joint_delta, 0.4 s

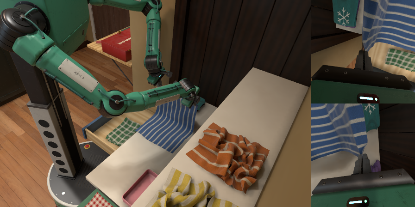R joints 49 4 -62 55 57 -50 -114, 712 91 998, 27 51 -82, 39 72 57, 2. L joints 71 34 -114 105 51 -81 57, 500 208 998, 17 33 -93, -44 -82 -37, 2. Torso joints 926. Base. Camera 649 -884 1812, -12 75 -66, 98 18 3

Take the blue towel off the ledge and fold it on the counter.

R500487499476500512490498 L500498488489493512502499 B500500500
